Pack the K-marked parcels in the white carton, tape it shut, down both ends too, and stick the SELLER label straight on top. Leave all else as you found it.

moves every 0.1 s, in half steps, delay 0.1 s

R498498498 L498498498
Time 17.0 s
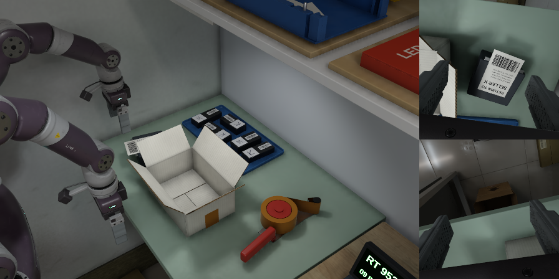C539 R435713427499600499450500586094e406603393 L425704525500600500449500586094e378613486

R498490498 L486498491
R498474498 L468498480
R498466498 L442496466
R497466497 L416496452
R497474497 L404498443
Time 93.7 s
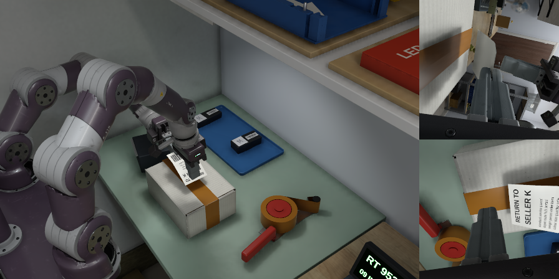C539 R484712470509599506443500582000e451608423 L472715499556517419510402486000e412650514

hold
hold
hold
L498500500
hold
hold
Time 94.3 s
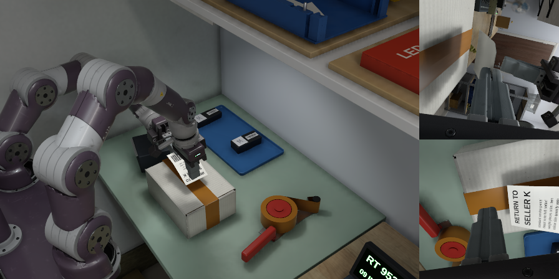C539 R484712470509599506443500582000e451608423 L473715499556517419510402486000e412651514

hold
R496508518500488500500 L498508502
R491518539502474500500 L495518503
R489538557502462500500 L494528507
R487556565502458498500 L492532508
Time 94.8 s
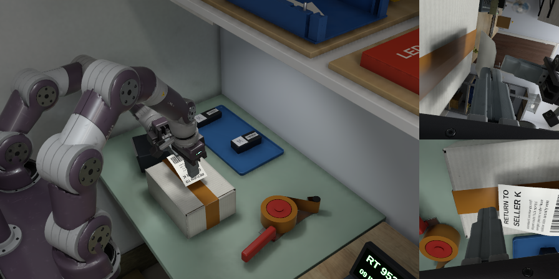C539 R483717478507599508430499571000e453612429 L472719500556517419510401486000e412654515

R490566551502466498500 L492534508
R493562529502480500500 L492534508
R495550511502490500500 L493528505
R498536502 L495520503
R498522498
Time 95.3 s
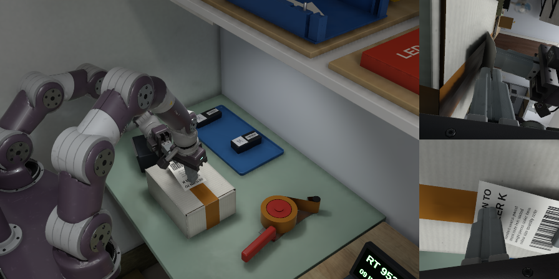C539 R482732486505599509418499558000e456622439 L470727502556517419510401486000e412662518

R498516498 L498502498
hold
hold
hold
R500510498
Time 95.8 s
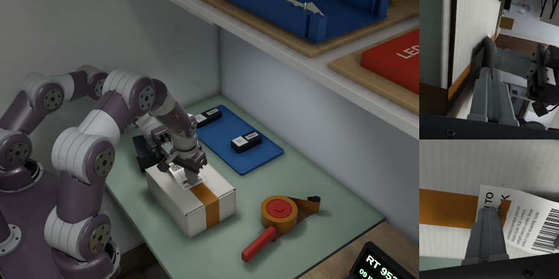C539 R481733486506599510418499557000e457623440 L470728502556517419509401486000e412662518

L498498498500500500510
L498496498500500500508
L500494498500500502504
L500492498
L500492500
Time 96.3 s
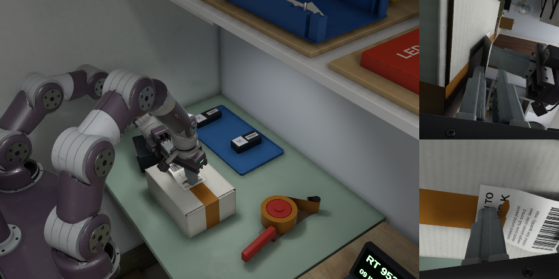C539 R481733486505599510418499557000e457623440 L470727502556517419510402486014e412661518

L494494509
L485492519
L476488532502500500500
R500508498 L472480541505500503500
R498496502 L475466537512500509500
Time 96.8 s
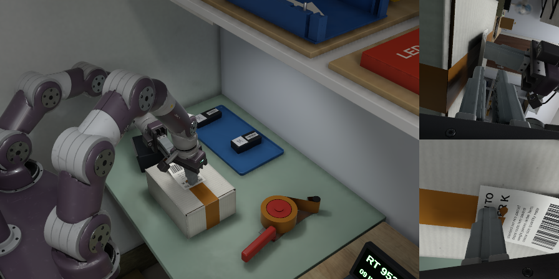C539 R481733486505599509418499557000e457623440 L465724509556519420511402484014e408659521

R494482507 L479452530520500513503
R483474523 L477442528525502516500
R469480536 L475436527529502519512
R474502531 L474434531530500521500
R486522517502500500500 L476440532528500521504
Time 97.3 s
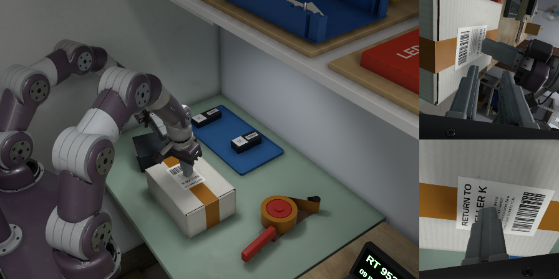C539 R477730492506599509418499558000e454623442 L459709518551546427526411462026e402637516

R495526505 L482452525523502517500
R500518498 L491468514516502512500
L495484505
hold
R500498500
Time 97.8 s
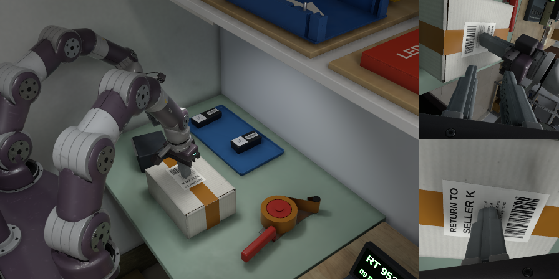C539 R476733493505599510418498558000e454625444 L456702522546559433534419452030e399629513

R494484507
R482474525
R471478537
R475502529
R486522517
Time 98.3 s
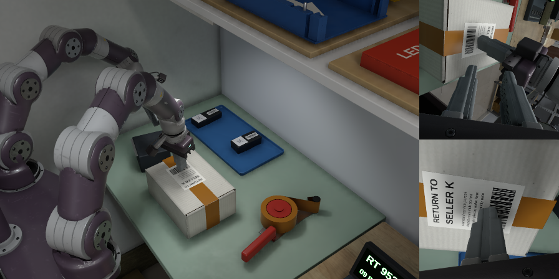C539 R471730500506599510418499558000e451625446 L456702522546558433534419452030e399629513

R494526507
R498518500
R501510496
hold
R501500496
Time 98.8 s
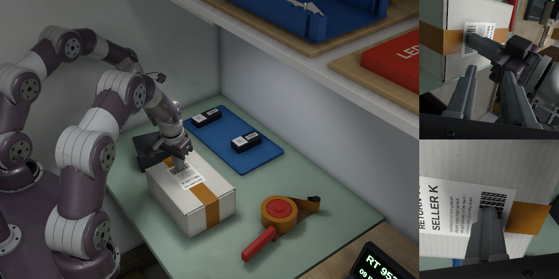C539 R471733501505599510418498558000e451628448 L456702522546558433534419452030e399629513

R501486496
R502460490
R505440479500500500510
R515442454500500500508
R525448434500500500520
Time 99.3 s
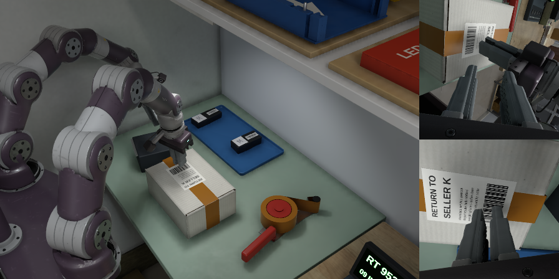C539 R472724499505599510418498558010e450622444 L456702523546558433534419452030e399629513

R529452427
R529454429498500500534
R526456432
R522460437498500500509
R517468451
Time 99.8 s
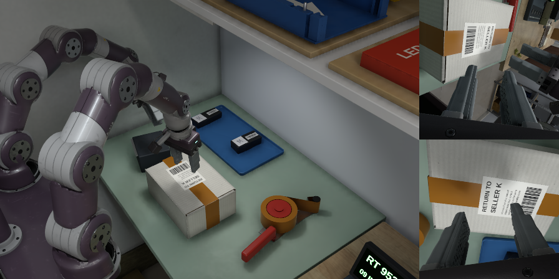C539 R480711479505599511418498558060e450609426 L456702522546558433534419452030e399629513

R511480468
R506490483
hold
R500498498500500500500
hold
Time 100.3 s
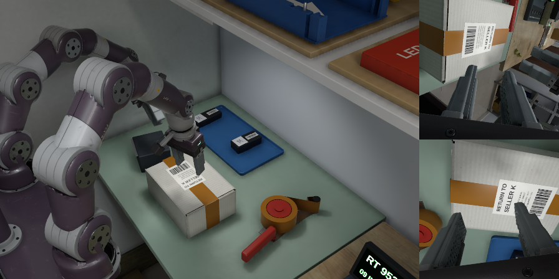C539 R481708475505599510418498558060e450607423 L456702523546558433534419452030e399629513

R498498498
hold
hold
hold
hold
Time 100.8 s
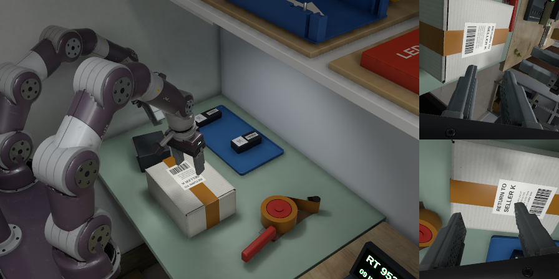C539 R481708475505599510418498558060e450607423 L456702522546558433534419452030e399629513

hold
hold
hold
hold
hold
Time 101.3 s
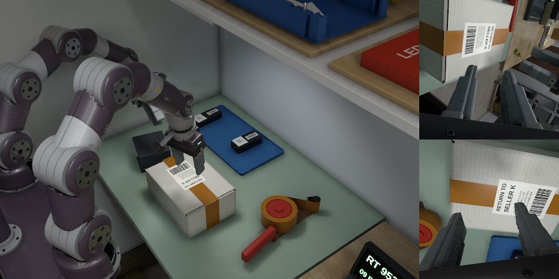C539 R481708475505599510418498558060e450607423 L456702522546558433534419452030e399629513

done
